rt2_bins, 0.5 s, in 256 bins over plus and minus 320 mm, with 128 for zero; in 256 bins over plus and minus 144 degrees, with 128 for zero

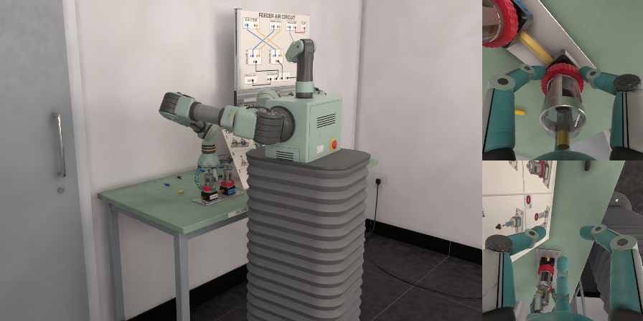R 375 -279 174, 0 0 -100, -86 50 0, 53, tips 0 -34 147, 30 17 147, -30 17 146. L 449 34 66, 0 0 -100, -93 36 0, 51, tips 0 33 146, 29 -16 146, -29 -17 146. Base. Camera -776 1480 632, 57 -79 -23, -81 -59 0

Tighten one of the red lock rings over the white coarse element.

0 128 128 128 128 128 128 160 128 128 128 128 128 128 128 128 128 128 128 128 128 128 128 151 128 139 132 142 121 134 114 120 135 128 128 128
